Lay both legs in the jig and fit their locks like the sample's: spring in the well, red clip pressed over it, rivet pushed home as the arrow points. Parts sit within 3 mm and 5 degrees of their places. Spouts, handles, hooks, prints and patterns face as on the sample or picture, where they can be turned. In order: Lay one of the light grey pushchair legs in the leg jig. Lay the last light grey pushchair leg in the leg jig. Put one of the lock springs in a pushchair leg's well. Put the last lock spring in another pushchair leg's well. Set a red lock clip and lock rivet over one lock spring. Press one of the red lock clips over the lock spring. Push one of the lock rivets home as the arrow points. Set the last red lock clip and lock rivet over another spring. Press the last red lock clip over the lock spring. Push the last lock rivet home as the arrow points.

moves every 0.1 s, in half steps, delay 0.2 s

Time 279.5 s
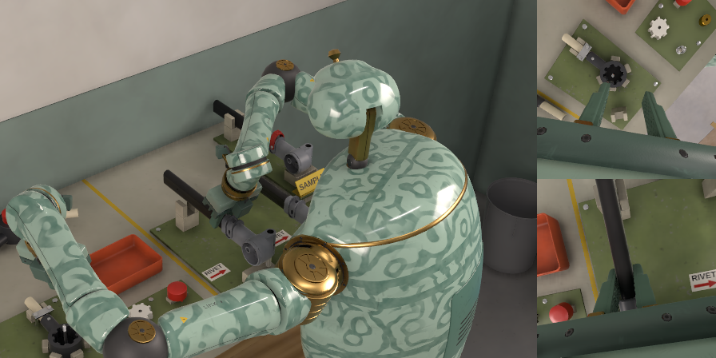C536 R483795617473592529573499569019e512738673 L420773540510597524593500462045e461737473

R502508498e499492496
R502508498e500494500
R502508498
R500508500
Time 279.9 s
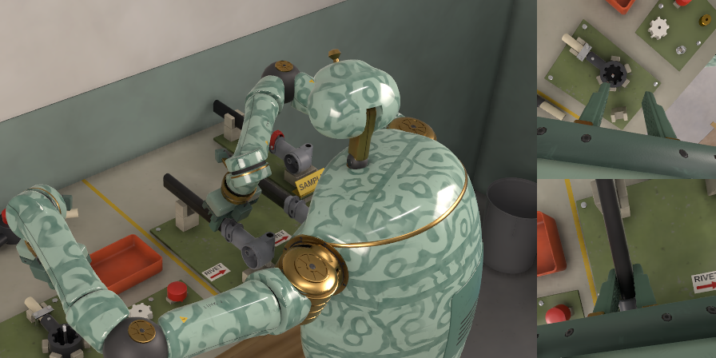C536 R483797617473592529573499569019e512737672 L420773540510597524593500462045e461737473

R500508500
R502508498
R502508498
R502510498
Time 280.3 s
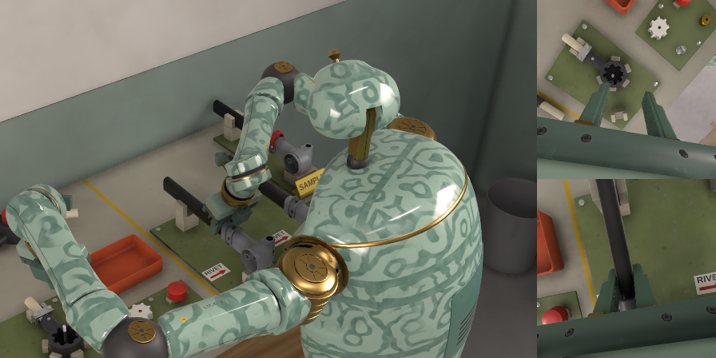C536 R483800617473592529573499569019e512738672 L420773540510597524593500462045e461737473

R500508500
R500508500
R502508498
R502506498
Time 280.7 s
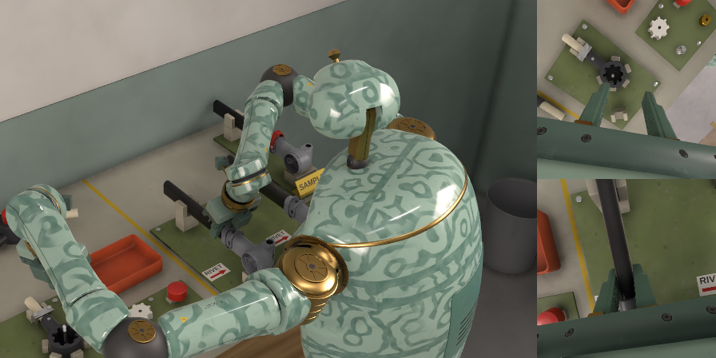C536 R483802617473592529573499569019e512740672 L420773540510597524593500462045e461737473

hold
hold
R502498498
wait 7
R500498500500500500526
hold
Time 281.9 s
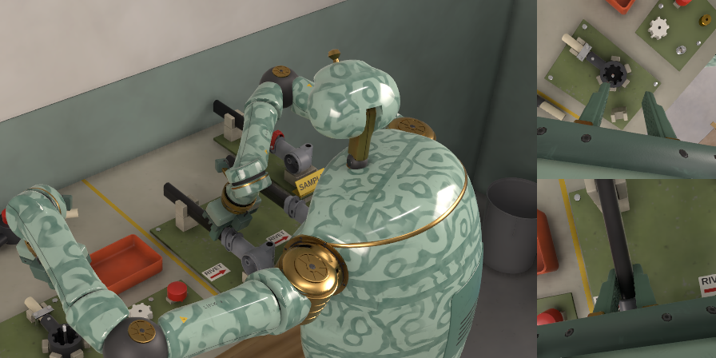C536 R483803617473592529572499569019e512740672 L420773540510597524593500462045e461737473

hold
R502500500
R502498500
R502490500
R500478500
